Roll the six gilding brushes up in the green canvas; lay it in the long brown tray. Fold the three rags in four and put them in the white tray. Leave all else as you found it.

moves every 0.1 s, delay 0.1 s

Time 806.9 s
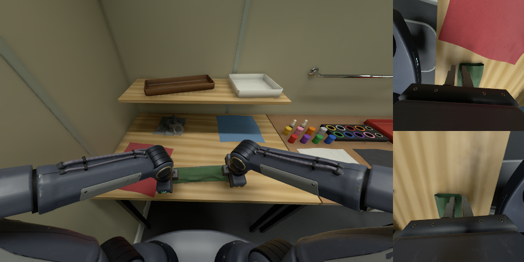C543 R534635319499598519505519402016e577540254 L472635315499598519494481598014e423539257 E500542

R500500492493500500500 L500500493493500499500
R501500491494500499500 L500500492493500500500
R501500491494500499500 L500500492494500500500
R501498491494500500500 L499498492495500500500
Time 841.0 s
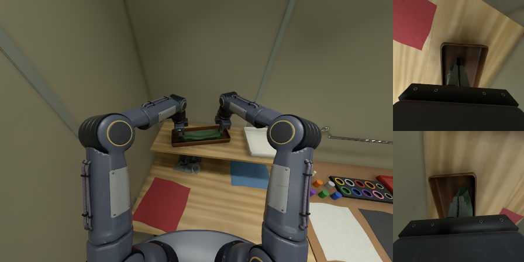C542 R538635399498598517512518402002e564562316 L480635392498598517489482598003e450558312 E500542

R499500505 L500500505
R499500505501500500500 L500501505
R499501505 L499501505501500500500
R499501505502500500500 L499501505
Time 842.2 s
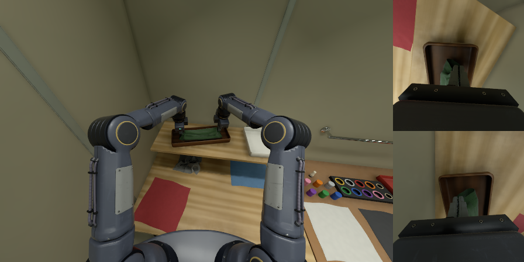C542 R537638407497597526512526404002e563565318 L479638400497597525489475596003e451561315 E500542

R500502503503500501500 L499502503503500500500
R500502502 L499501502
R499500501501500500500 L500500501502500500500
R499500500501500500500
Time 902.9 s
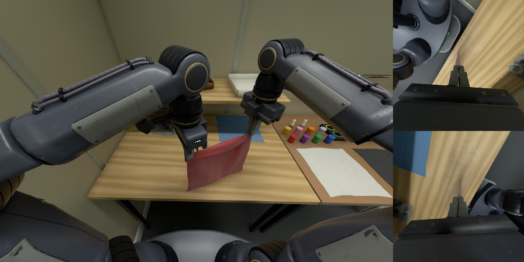C543 R548579331499600500543500409002e576540260 L496579306500600500457500590002e432538264 E500542

R508498495 L507499496500501500500
R503498497 L503499498
hold
hold
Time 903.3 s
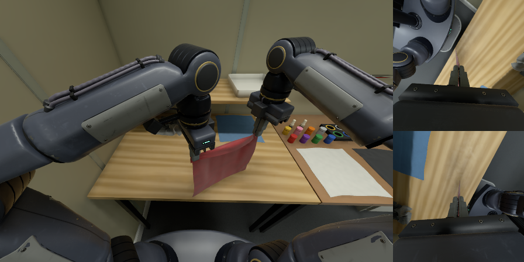C543 R550579329500600500542500409002e576540259 L498578306500600500458500591002e434537265 E500542

hold
hold
hold
R499500499 L498500499
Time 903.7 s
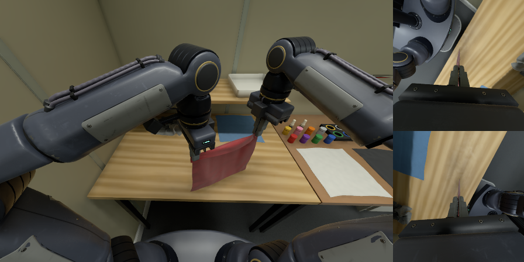C543 R550579329500600500542500409002e576540259 L498579306500600500458500591002e434537265 E500542

hold
R499499499
R499499499
hold
hold
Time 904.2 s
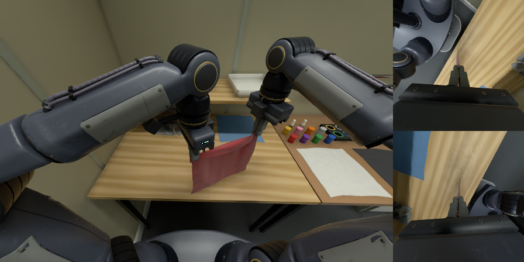C543 R550579329500600500542500409002e576540259 L498579306500600500458500591002e433538265 E500542

R498503502 L498503501
R497508505 L497508505
R495514510 L494514510
R493519514 L492519514501500500500
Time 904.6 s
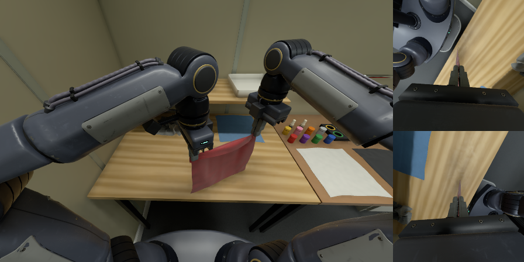C543 R549581331500600500542500409002e576540261 L497581307500600500458500591002e433538265 E500542

R490522519502500501500 L490522518502500500500
R489523522504500502500 L489524521504501501500
R488524523505500502500 L488525524505500502500
R488524524505500502500 L488524524504500502500
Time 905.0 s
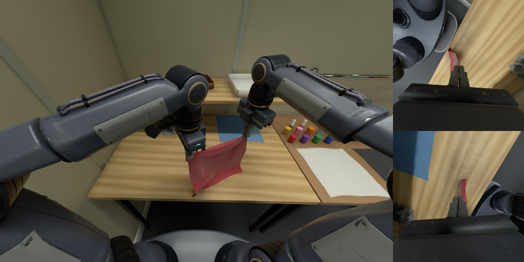C543 R545591340499600503542503409002e575541267 L493591316499600503458496591002e432538266 E500542

R488525524505500503500 L488524524505500502500
R488525524507501503500 L488524525507500503500
R488524524508501504500 L488524524508500504500
R488524524508500504500 L488524523508500504500
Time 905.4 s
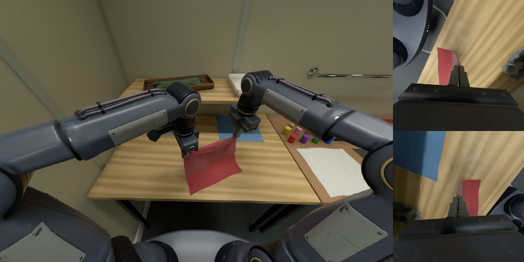C543 R540602351495599511541512410002e574542273 L488602327495599511458488590002e433538268 E500542

R488524524508500504500 L488525524508500503500e505500503
R489523522508500503500 L488524523508500503500
R490522521507500503500 L490522521507500503500
R490521520506500502500 L490520520506500502500
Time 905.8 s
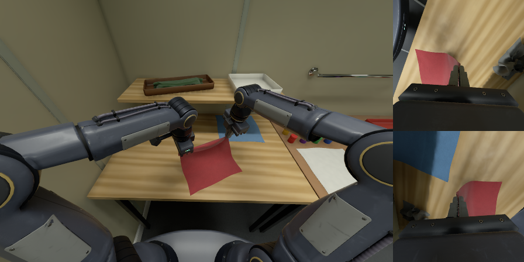C543 R535613361490597522540524412002e573543278 L483613337490597522459475588002e435539271 E500542

R490520519505500502500 L490520519505500502500
R491517517504500502500 L491517517504500502500
R494514514504500502500 L493514513503500502500
R495511510 L495511510503500501500
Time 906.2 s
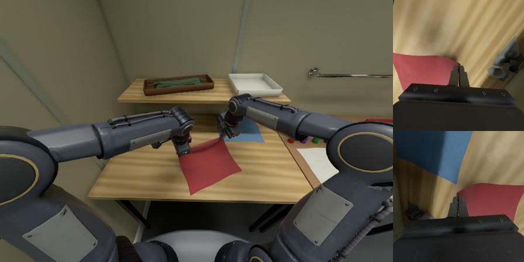C543 R532621370487595528539531413002e571546285 L479621346487595528460469586002e437539275 E500542

R496507506502500501500 L497507506
R497503504 L498504504502500501500
hold
L499500499
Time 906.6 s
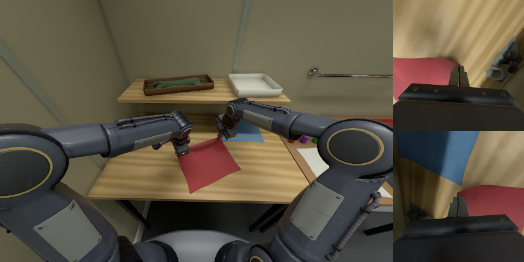C543 R530624372486594531539534414002e571547287 L478624349486594531461466585002e438540276 E500542

hold
hold
hold
R501497494 L501497495
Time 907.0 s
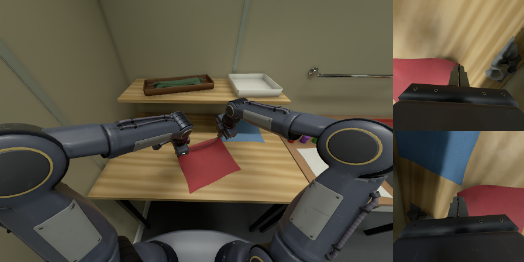C543 R530624372486594531539534414002e571546286 L478624348485594531461465585002e438539276 E500542

R503494489 L503494489
R505490482 L506490482
R507490477500499500500 L508489477
R510492473 L510493473499499499500
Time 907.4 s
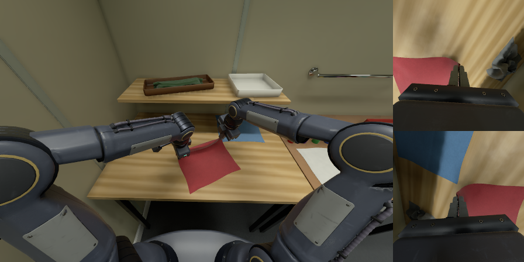C543 R532621366486594531539534414002e573544279 L480621342485594532461465585002e436539271 E500542

R511497472499500499500 L512497471498499499500
R512500472497500499500 L513500471497500499500
R513502472496500499500 L513502472497500499500
R513506472496500498500 L513507472496500498500
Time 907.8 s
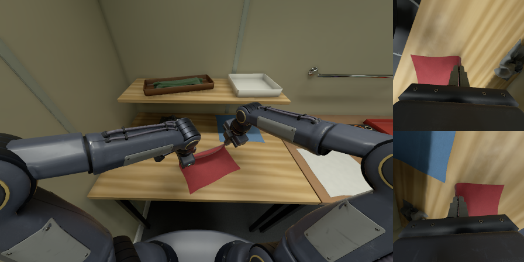C543 R537621356486595528540532414002e575542272 L484620331487595529460468586002e435538269 E500542

R512511472495500497500 L513511472495500498500
R511514475495500497500 L511514475495500498500
R510515479495500498500 L510515479495500497500
R508514482496500498500 L508514481495500497500
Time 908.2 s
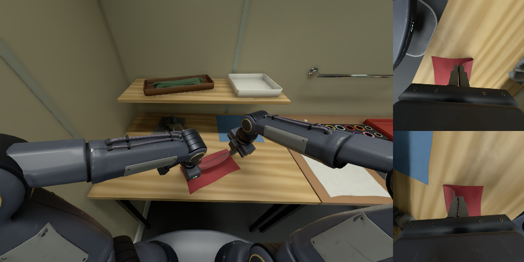C543 R542626344490597521541524412002e577541264 L490626319490597521459476588002e436538268 E500542

R507513485496500498500 L507513485496500498500
R505511489497500498500 L505511489497500499500
R503509492498500499500 L503509492498500499500
R501506494498500499500 L501506494498500499500
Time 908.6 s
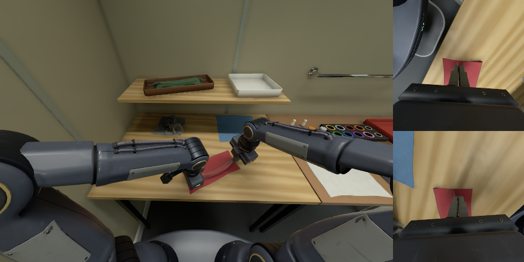C543 R544632339492598517541518411002e577541264 L492632314492598517458481589002e437538269 E500542

R501503497 L501503497499500499500
R500501499 L500502499
hold
hold
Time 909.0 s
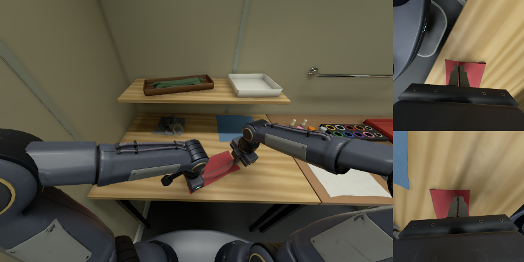C543 R545633338493599516541517410002e577541264 L493633314492598516458483589002e437538270 E500542

L500499499
hold
R500499499
hold
R500500498499500500500 L500500498499500499500
R501501496497500498500 L501501496497500498500
R502503494493500497500 L502503494494500497500
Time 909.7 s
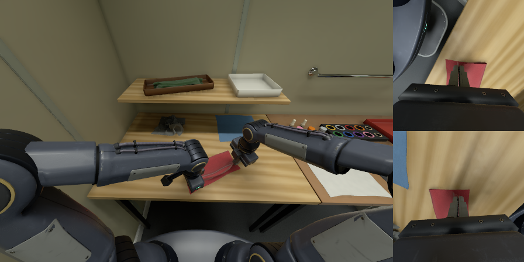C543 R545633338494599514541515410002e577541265 L493633313494599514458485589002e437538270 E500542

R503505493490500495500 L503505493490500495500
R502506494490500495500 L502506494490500495500
R501507496493500497500 L501507496493500497500
R500507498 L500507498497500498500
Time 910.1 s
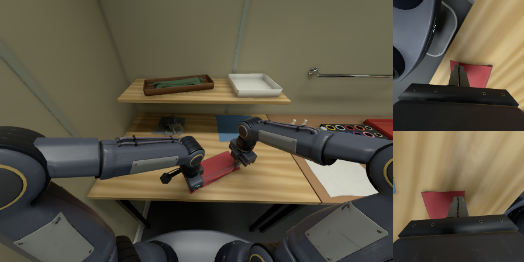C543 R546635335499600501542502409002e576542270 L494635311499600502457498590002e437538272 E500542

R500506500499500499500 L499507500499500499500
R499505502 L498506502
R498504503 L498504503
R498503502 L499503502
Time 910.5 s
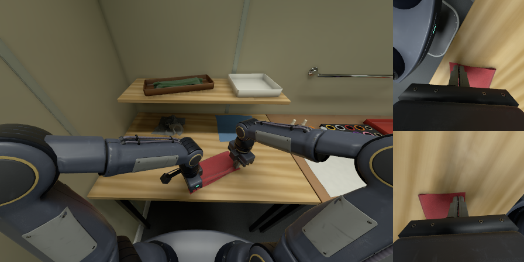C543 R546638336500600499542499409002e575543274 L493638312500600500457500590002e438539274 E500542

R498502501 L499502501
hold
L499500500
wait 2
R500500500501500500530 L500500500500500500530
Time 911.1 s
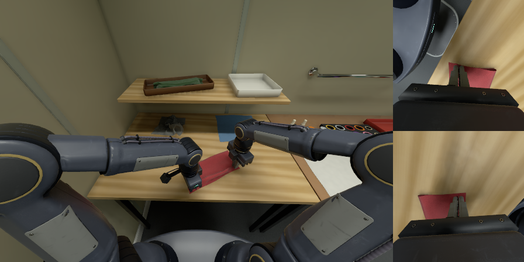C543 R545639337500600499542499409002e575543275 L493639313500600500457500590002e438539275 E500542

hold
R500501499 L500501499
hold
hold
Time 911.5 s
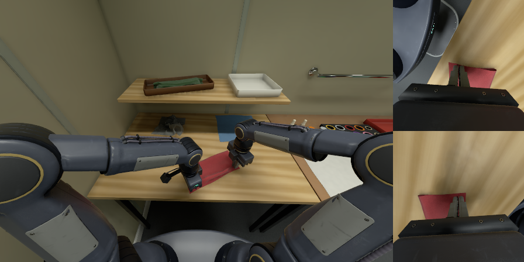C543 R545639337500600500542500409014e575543275 L493639313500600500457500590017e438539275 E500542

hold
hold
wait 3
L500501497
R500501498
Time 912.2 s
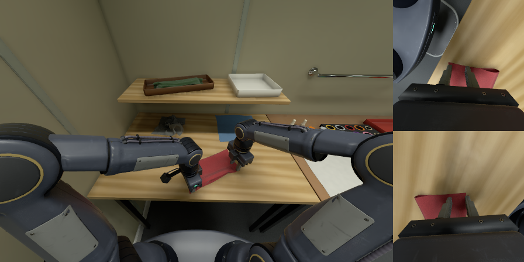C543 R545639337500600500542500409031e575543275 L493639313500600500457500590031e438539275 E500542

R501501497 L501501496
hold
hold
hold
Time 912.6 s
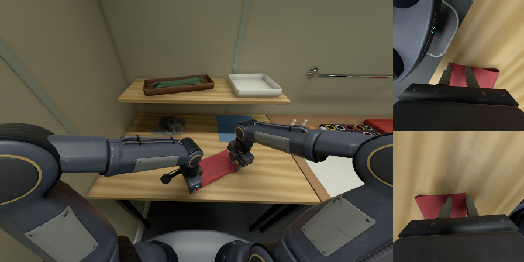C543 R545639337500600501542500409031e575543274 L494639312500600500457500590032e438539275 E500542

R500497499 L500497499
R500492499 L500492499
R500486499 L500486499
R500481499 L500481498
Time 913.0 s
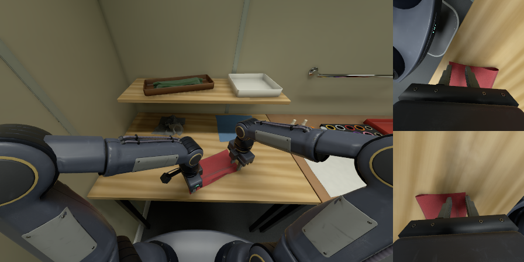C543 R546637336500600500542500409032e575543274 L494637312500600500457500590032e438539274 E500542

R499480499 L500481499
R499482499 L500483499
R500490499 L499490499
R500496500 L499496499
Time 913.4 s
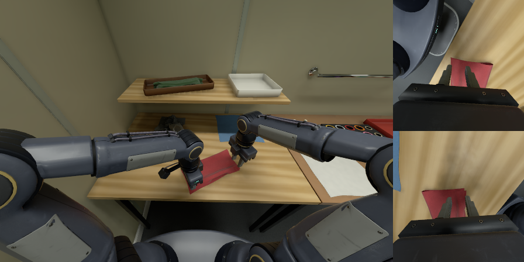C543 R546629336500600500542500409032e576542270 L494629311500600500458500591032e435538270 E500542

hold
hold
R500499498500503500504 L501498503500503500504
R500498498500506501500 L503496507500507500500
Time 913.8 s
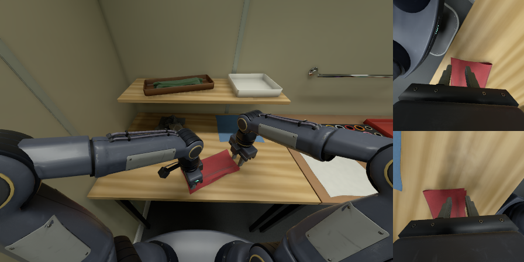C543 R546629336500600500540500408032e576542270 L494629312500600500459500591032e435538271 E500542

R500496497500510501500 L505493513500511500500
R500495497500515501500 L507491517500514499500
R500496496500517500500 L508491519500516499500
R500496496500517500500 L509492519501518499500
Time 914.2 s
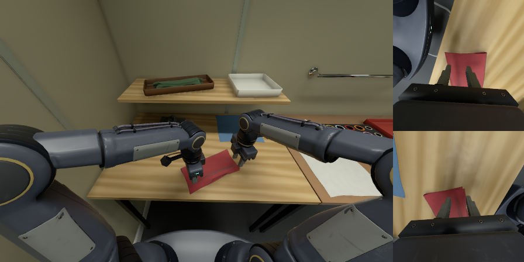C543 R546628335499600500522500402036e576541268 L496626319501600499477501597036e437539275 E500542

R500496497500518501500 L511493520501519499500
R500496497500518501500 L511494520500518499500
R500497497500518501500 L512495519500518499500
R500498497500518501500 L512496519501518499500
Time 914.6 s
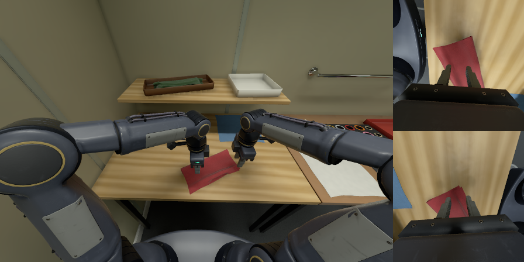C543 R546626334498600501495500400036e576541266 L502623328502600499505501600036e441541282 E500542

R500498498500518501500 L512497519501518499500
R499498498500517501500 L513497518500517499500
R499499499500517501500 L514498518500517499500
R500500499500518501500 L515500518500518499500
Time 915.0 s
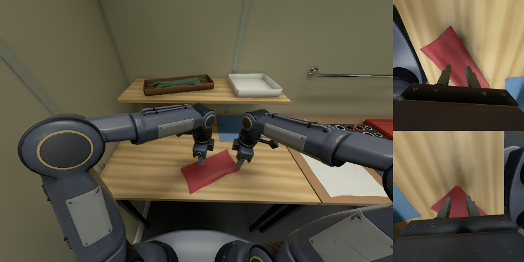C543 R546626334496600501469500405036e576541265 L507622336503600498531500595036e446545290 E500542

R500500499500518501500 L516501518500518500500
R499500499500518501500 L519502519500518500500
R499501499500517501500 L521504519500518499500
R499502499500517501500 L522505520499518499500
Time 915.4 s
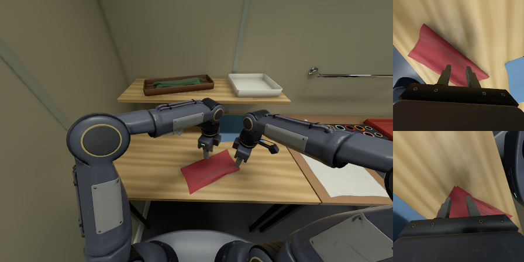C543 R546626334496600502448500415036e576541264 L514623343503600497553501585036e451549297 E500542

R499503499500518501500 L523506519499517500500
R499503499500518501500 L524507519500518500500
R499504499500518501500 L522508517500518499500
R499504499500518501500 L520509515500518499500
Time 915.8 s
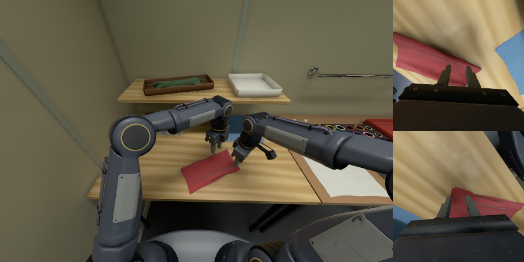C543 R545628334495600504425498434036e575540264 L526626353502600495576502565036e462559308 E500542

R499505499500518501500 L518509513499518499500
R499506499500516500500 L515509510499516499500
R498507499500513500500 L511510507500513500500
R498507499500509501500 L508510504500508500500
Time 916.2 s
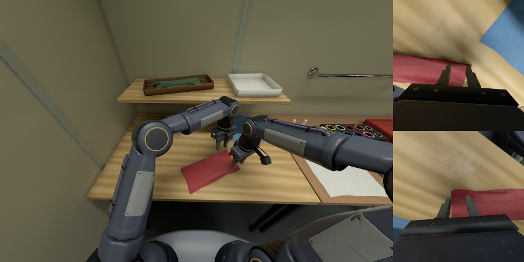C543 R545631334495600505411498454036e575540264 L532631357501600493589502546036e470567313 E500542

R499509499500505501500 L505509502500504500500
R499509500 L503508501
R499506500 L501506500
R499504500 L500504499
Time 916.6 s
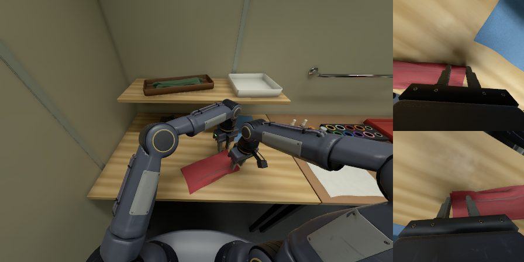C543 R545635334494600505409497458036e575541266 L534635358501600493591502542036e472569314 E500542

hold
hold
hold
R499501498 L499501498
R498503497 L499503497
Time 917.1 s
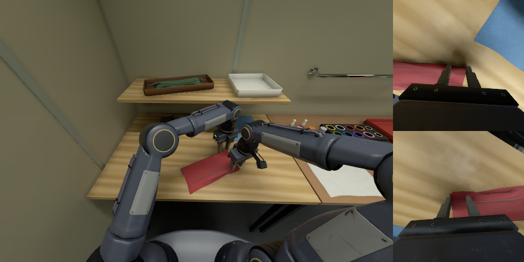C543 R545635334494600505409497458036e574541266 L534635358501600493590502543036e472570315 E500542

R498506498 L499505496
R498507498 L499506496
R499506499 L499507498
R500504499 L499505499
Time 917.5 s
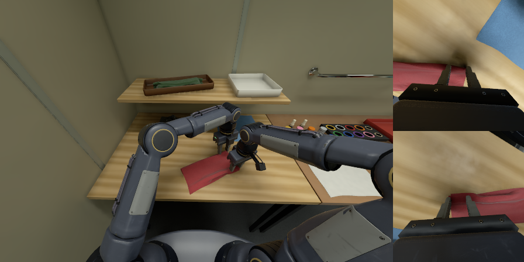C543 R544638333494600505409497458036e574541267 L534637357501600493590502543036e471569315 E500542

R500503499 L499503499
R500502499 L500502499
hold
hold
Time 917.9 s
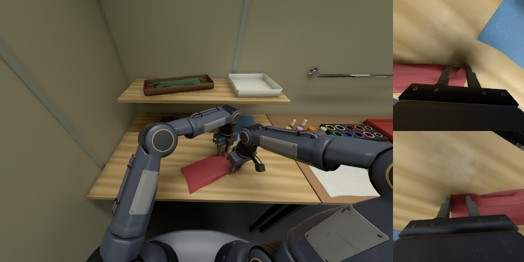C543 R545639333494600505409497458035e574541268 L534639357501600493590502543036e471570315 E500542

hold
R499502499500500500497 L499501499500500500497
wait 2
L500501499
R499502499500500500497 L500501499500500500497
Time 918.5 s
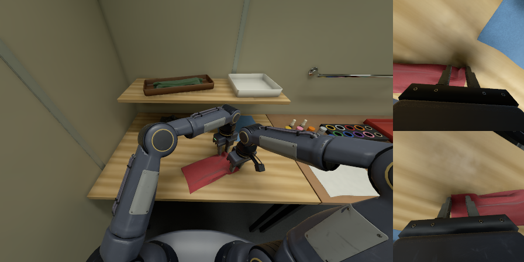C543 R545639334495600505409497458033e574541268 L534639357501600493590502543033e471570315 E500542

hold
R499502498500500500497 L499501499500500500497
hold
R499502498500500501497 L499501499500500500497
